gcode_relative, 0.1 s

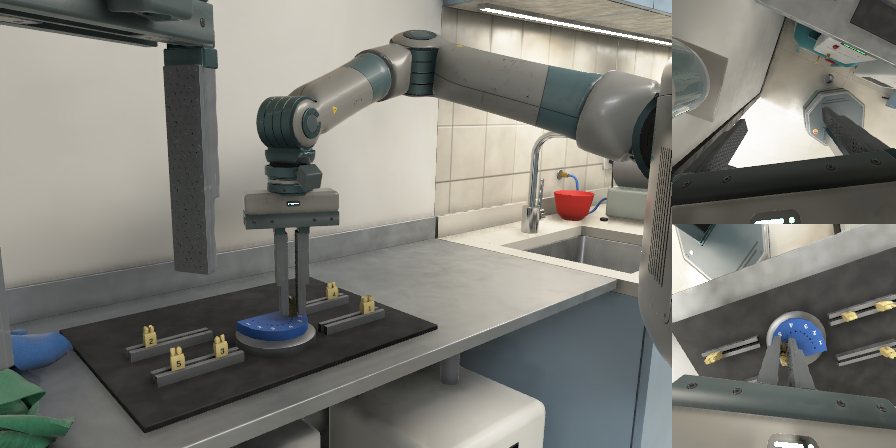R 569 -58 63, 0 0 -100, 83 56 0, 12. L 430 436 253, 0 0 -100, 0 -100 0, 128. Base. Camera 233 643 336, 35 -92 -19, -93 -36 0

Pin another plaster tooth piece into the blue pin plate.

T1 G91 G1 X0.0 Y0.0 Z0.0 A0.0 B0.0 C0.0 S2.8
